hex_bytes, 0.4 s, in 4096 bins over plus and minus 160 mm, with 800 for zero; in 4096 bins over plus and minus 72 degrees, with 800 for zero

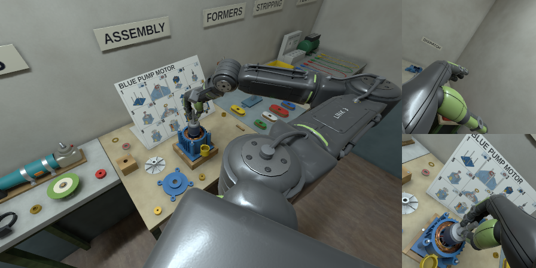R -26 405 488, -4 100 2, -72 -5 70, 4, tips 14 37 124, 25 55 125, 5 57 125, -10 43 56, -22 41 51. L -516 15 -209, -75 16 64, 66 29 69, 96, tips 15 12 123, 21 -106 124, 4 -106 125, -13 -107 122, -28 -104 102. Base. Head -65 45. Camera 1427, 0 71 70, 100 0 0

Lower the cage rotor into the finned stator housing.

7FC7F58C47FA7FB801FFF800800800800800800800800800800800800800800800800800800800800800000800800800800800800800800800800800800800800800800800800800800
